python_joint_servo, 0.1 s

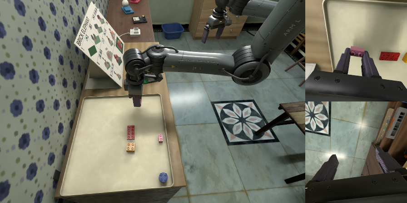R joints 15 -9 -31 78 7 -95 25, 463 7 127, 0 0 -100, 0 100 0, 94. L joints 0 0 50 90 27 -90 -17, 260 565 73, 0 0 -100, -87 50 0, 30. Torso joints 657. Base. Camera -139 708 609, 54 -29 -79, -45 -89 3
right.servo_j([0.263, -0.151, -0.546, 1.356, 0.120, -1.659, 0.445])
right.gripper.move(0.094)
left.servo_j([0.004, 0.004, 0.876, 1.571, 0.471, -1.576, -0.294])
left.gripper.move(0.030)
torso.move(0.657)
base.move(0.000, 0.000, 0.000)

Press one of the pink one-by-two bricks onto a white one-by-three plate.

left.servo_j([-0.003, 0.057, 0.687, 1.614, 0.567, -1.659, -0.122])
left.gripper.move(0.000)
